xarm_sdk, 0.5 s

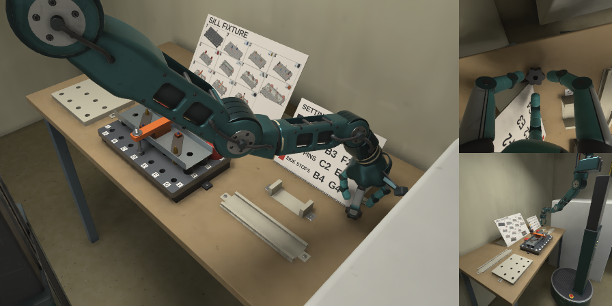R 617 -162 52, 0 -1 -100, -86 51 0, 46, tips 0 -31 152, 27 16 153, -27 16 153. Base. Camera -11 -527 776, 42 63 -66, 84 -55 1
arm.set_servo_cartesian([617.2, -162.2, 52.0, 179.9, -0.4, -120.5])
arm.set_gripper_position(262)
arm.move_thumb(0.0, -31.2, 152.2)
arm.move_index(26.9, 15.5, 152.7)
arm.move_middle(-26.9, 15.5, 152.5)
base.move(0.0, 0.0, 0.0)

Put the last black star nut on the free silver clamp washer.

arm.set_servo_cartesian([617.5, -161.4, 33.2, 179.9, -0.4, -120.5])
arm.set_gripper_position(263)
arm.move_thumb(0.0, -30.9, 152.2)
arm.move_index(26.6, 15.4, 152.1)
arm.move_middle(-27.0, 16.0, 152.6)
base.move(-0.1, 0.0, 0.0)
